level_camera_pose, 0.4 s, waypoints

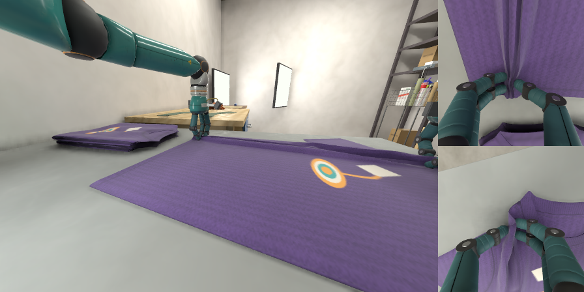R 494 138 309, 0 100 -1, -38 -1 -93, 8, tips 0 -12 142, 12 13 144, -12 13 144. L -71 137 543, -1 100 0, -39 0 -92, 10, tips 0 13 142, 12 -14 144, -12 -14 144. Base. Head 22 18. Camera 153, 0 31 95, 100 0 0
R623535327500600499462499407008t500500500i500500500m500500500 L482534386499600500461500408010t500500500i500500500m500500500 B500500500 E500500

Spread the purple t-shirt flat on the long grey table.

R624535327500600499462499407043t500481504i500518503m500518503 L482535386499600500461500408044t500518504i500483503m500483503
